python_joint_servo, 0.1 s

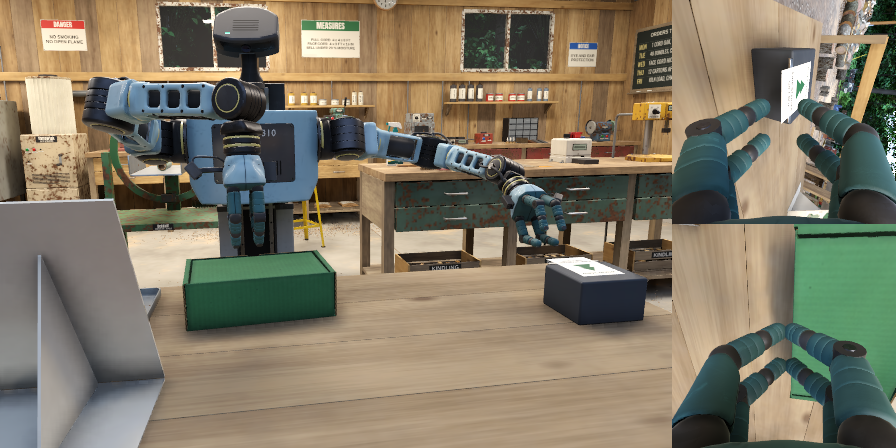R joints 107 12 -101 71 -79 83 53, 558 -22 150, 15 1 -99, -99 -8 -15, 0, tips 19 -5 131, 19 8 130, -19 8 130, -19 -5 130. L joints 109 116 -115 104 -77 24 -26, 470 570 110, 88 -1 -47, 47 0 88, 23, tips 19 19 131, 19 -20 131, -19 -21 131, -19 20 131. Torso joints 604. Base. Camera 1383 -17 334, -97 17 -20, 17 99 -1
right.servo_j([1.871, 0.209, -1.769, 1.234, -1.374, 1.450, 0.925])
right.gripper.move(0.000)
right.move_thumb(0.019, -0.005, 0.131)
right.move_index(0.019, 0.008, 0.130)
right.move_middle(-0.019, 0.008, 0.130)
right.move_ring(-0.019, -0.005, 0.130)
left.servo_j([1.902, 2.031, -2.007, 1.821, -1.346, 0.426, -0.450])
left.gripper.move(0.023)
left.move_thumb(0.019, 0.019, 0.131)
left.move_index(0.019, -0.020, 0.131)
left.move_middle(-0.019, -0.021, 0.131)
left.move_ring(-0.019, 0.020, 0.131)
torso.move(0.604)
base.move(0.000, 0.000, 0.000)

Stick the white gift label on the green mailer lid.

right.move_thumb(0.019, -0.003, 0.130)
right.move_index(0.019, 0.004, 0.129)
right.move_middle(-0.019, 0.005, 0.129)
right.move_ring(-0.019, -0.002, 0.129)
left.servo_j([1.924, 1.923, -2.118, 1.735, -1.295, 0.327, -0.480])
left.gripper.move(0.018)
left.move_thumb(0.019, 0.016, 0.130)
left.move_index(0.019, -0.017, 0.130)
left.move_middle(-0.019, -0.019, 0.131)
left.move_ring(-0.019, 0.019, 0.131)
